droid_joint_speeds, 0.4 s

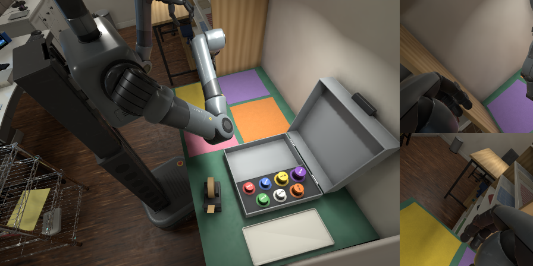R joints 34 24 -44 119 50 -81 -4, 455 67 994, 0 0 -100, 26 96 0, 49, tips 17 14 124, 27 79 125, 6 80 125, -13 40 66. L joints 19 17 15 144 41 -115 0, 463 255 1159, 16 -7 -98, -89 42 -17, 48, tips 16 -15 123, 26 -79 125, 6 -80 125, -15 -79 121. Torso joints 721. Base. Camera 54 -659 1599, 22 55 -80, 84 -52 -13

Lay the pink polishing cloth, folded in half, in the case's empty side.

[0.00, 0.00, 0.00, 0.00, 0.00, 0.00, 0.00, 0.49, 0.000, 0.000, 0.000, 0.000, 0.000, 0.000, 0.000, 0.000, 0.000, 0.000, 0.000, 0.000, 0.00, 0.00, 0.00, 0.00, 0.00, 0.00, 0.00, 0.50, 0.000, 0.000, 0.000, 0.000, 0.000, 0.000, 0.000, 0.000, 0.000, 0.000, 0.000, 0.000, 0.000, 0.011, -0.001, -0.632]
